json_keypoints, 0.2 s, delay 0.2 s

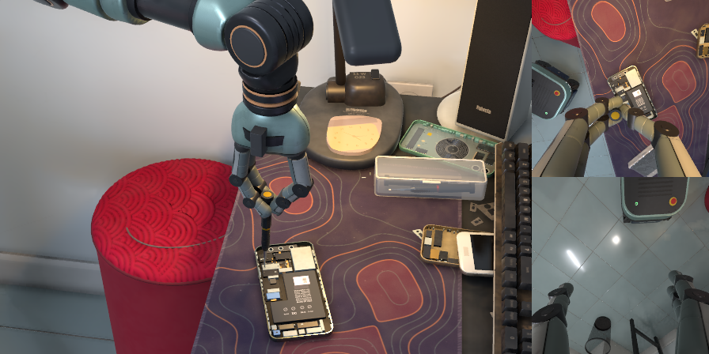R 432 -237 64, 0 0 -100, 0 100 0, 126, tips 0 -75 146, 12 74 147, -12 74 147. L 483 581 119, 0 0 -100, 85 53 0, 0, tips 0 6 145, 12 -5 146, -12 -4 145. Camera 1127 124 826, -63 44 -65, 58 81 -1
{"right": {"points": [432.7, -236.9, 184.5, 432.5, -310.2, 64.6, 432.5, -164.1, 64.3], "thumb": [0.0, -74.9, 145.6], "index": [11.5, 73.6, 146.7], "middle": [-11.5, 73.6, 146.7]}, "left": {"points": [482.5, 580.7, 239.0, 491.3, 586.1, 119.0, 474.3, 575.5, 118.9], "thumb": [0.0, 6.2, 144.8], "index": [11.5, -5.3, 146.1], "middle": [-11.5, -4.2, 145.3]}}

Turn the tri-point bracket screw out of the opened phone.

{"right": {"points": [432.7, -236.6, 184.6, 432.6, -309.8, 64.7, 432.6, -163.7, 64.5]}, "left": {"points": [480.1, 580.9, 237.7, 486.7, 588.6, 117.7, 473.8, 573.3, 117.7], "thumb": [0.0, -0.6, 142.0], "index": [11.5, -0.4, 144.4], "middle": [-11.5, -1.3, 144.4]}}
